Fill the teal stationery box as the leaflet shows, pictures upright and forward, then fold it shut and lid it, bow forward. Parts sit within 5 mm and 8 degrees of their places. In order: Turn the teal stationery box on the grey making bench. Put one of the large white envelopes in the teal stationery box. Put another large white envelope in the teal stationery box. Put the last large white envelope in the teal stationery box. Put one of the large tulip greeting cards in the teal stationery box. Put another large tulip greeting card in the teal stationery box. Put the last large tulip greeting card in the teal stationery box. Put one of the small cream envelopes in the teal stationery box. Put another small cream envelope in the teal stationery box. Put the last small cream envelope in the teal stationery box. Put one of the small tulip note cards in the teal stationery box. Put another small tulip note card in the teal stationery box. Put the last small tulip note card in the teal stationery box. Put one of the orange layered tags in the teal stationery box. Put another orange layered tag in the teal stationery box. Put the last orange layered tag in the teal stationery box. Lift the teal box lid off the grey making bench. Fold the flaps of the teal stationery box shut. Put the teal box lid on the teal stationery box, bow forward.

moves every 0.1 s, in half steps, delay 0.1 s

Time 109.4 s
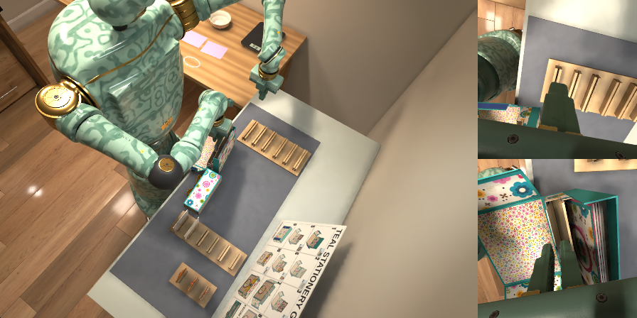C563 R494742395507600497592492461005e462678330 L537723430500600500583500445000e532652501

R496456502
R494438498
R491430484502502502500
R486434461502506504505
R481458431504512506500
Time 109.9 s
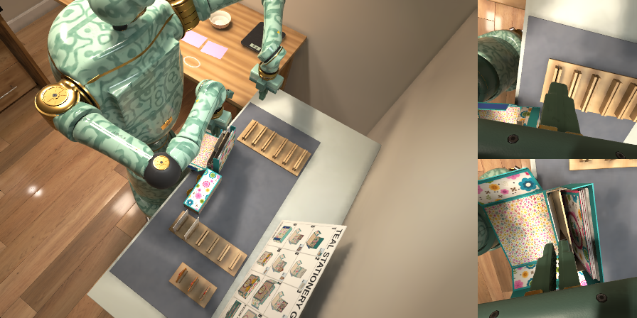C563 R492727391506600497591494459007e461668325 L537723430500600500583500445000e532652501

R480486407506514508507
R478500397506514510500
R478502395504514510504
R478504399504514508500
R476506397502512506500
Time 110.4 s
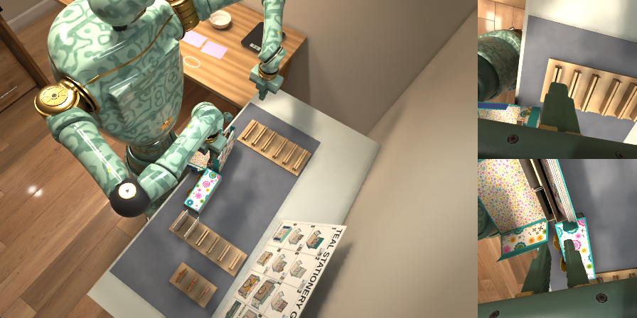C563 R487726363498600502585503447018e443668305 L537723430500600500583500445000e532652501

R476510397
R478514401500500502505
R476516401
R476516401
R476516399
